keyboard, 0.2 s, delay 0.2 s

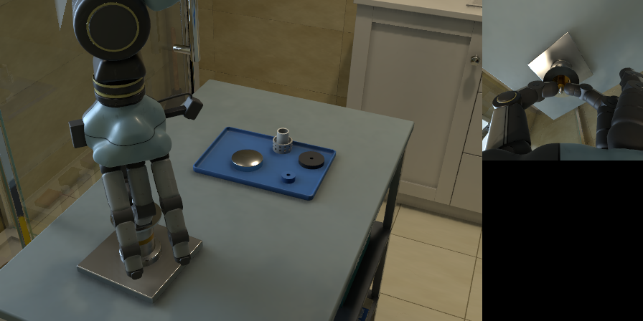R -145 517 635, 0 100 0, 39 0 -92, 8, tips 0 -19 158, 30 108 169, 0 12 160, -30 108 169. Camera 1462, 0 57 82, 100 0 0

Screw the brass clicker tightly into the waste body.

> e21 x8 index 0 -1 1 ring 0 -2 1
